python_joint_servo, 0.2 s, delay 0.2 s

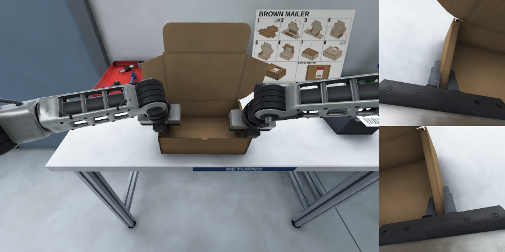R joints 96 42 -115 111 -123 62 -99, 494 -164 825, 46 0 -89, 0 -100 0, 9. L joints 72 29 -84 101 47 -81 74, 515 81 828, 48 0 -88, 0 -100 0, 9. Torso joints 346. Base. Head 0 45. Camera 121 0 1221, 70 0 -71, 0 -100 0
right.servo_j([1.675, 0.731, -2.007, 1.939, -2.138, 1.074, -1.720])
right.gripper.move(0.009)
left.servo_j([1.254, 0.505, -1.472, 1.771, 0.813, -1.417, 1.288])
left.gripper.move(0.009)
torso.move(0.346)
base.move(0.000, 0.000, 0.000)
head.move(0.002, 0.789)

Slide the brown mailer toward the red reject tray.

right.servo_j([1.667, 0.731, -2.010, 1.937, -2.159, 1.067, -1.710])
right.gripper.move(0.007)
left.servo_j([1.253, 0.500, -1.472, 1.756, 0.825, -1.418, 1.280])
left.gripper.move(0.007)
base.move(0.008, 0.000, 0.000)
